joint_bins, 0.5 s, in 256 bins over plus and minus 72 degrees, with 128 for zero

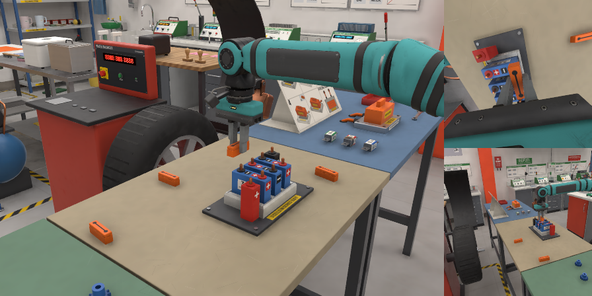R joints -6 2 91 0 87 81, 679 66 161, 0 1 -100, 96 27 0, 19. Camera -43 648 528, 75 -55 -37, -59 -81 0

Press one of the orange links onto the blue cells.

129 127 130 128 126 127 0
